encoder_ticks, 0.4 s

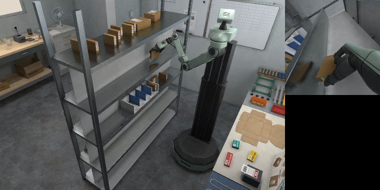R joints 108 41 102 50 -102 -69, 51 -647 482, 4 -54 -84, 94 -27 22, 71, tips 16 4 151, 27 50 77, 4 138 148, -13 45 71. Torso joints 827. Base. Camera 1878 478 1440, -66 -47 -58, -59 81 1
3273,2513,3214,2616,892,1263,71,16,4,151,27,50,77,4,138,148,-13,45,71,827,0,0,2048

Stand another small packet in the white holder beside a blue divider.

3240,2476,3358,2595,822,1456,57,15,15,152,27,50,78,4,130,151,-13,45,71,827,0,0,2048
